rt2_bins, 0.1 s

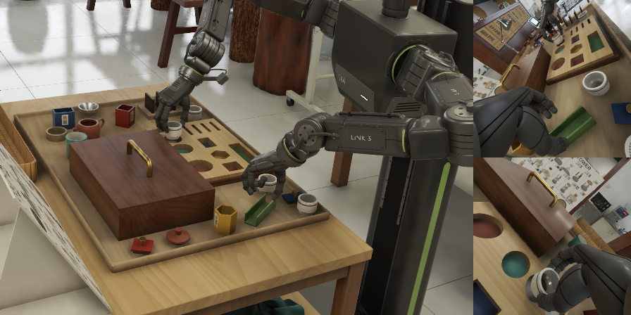R 533 -133 867, 0 0 -100, 94 35 0, 37, tips 13 15 104, 20 64 105, 5 65 105, -9 36 47, -19 35 43. L 429 213 865, 0 0 -100, -69 73 0, 39, tips 13 -14 105, 20 -65 105, 5 -65 105, -8 -34 56, -18 -32 50. Base. Camera 978 1397 1614, -33 -82 -46, -94 33 9

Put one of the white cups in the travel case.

0 128 128 123 128 128 128 187 128 128 128 128 128 128 128 128 128 128 128 128 128 128 128 128 128 128 128 128 128 130 128 128 128 128 128 128 128 128 128 128 128 128 128 128 128 128 128 128
